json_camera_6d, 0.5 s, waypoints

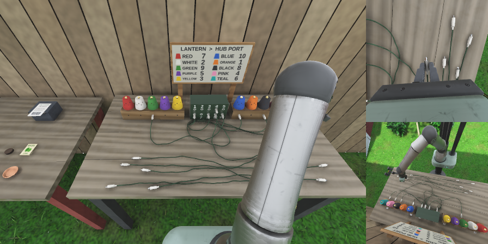R 523 96 754, 25 63 73, 22 70 -68, 11. Base. Head 0 46. Camera 704, 0 -70 -72
{"arm": {"position": [0.523, 0.096, 0.754], "rotation": [0.943, -0.330, -0.035, 0.219, 0.699, -0.681], "gripper": 0.011}, "base": [0.000, 0.000, 0.000], "head": [0.000, 0.799]}

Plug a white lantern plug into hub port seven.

{"arm": {"position": [0.341, 0.014, 0.795], "rotation": [0.701, -0.654, 0.285, 0.689, 0.516, -0.508], "gripper": 0.000}, "base": [0.000, 0.000, 0.000], "head": [0.000, 0.799]}
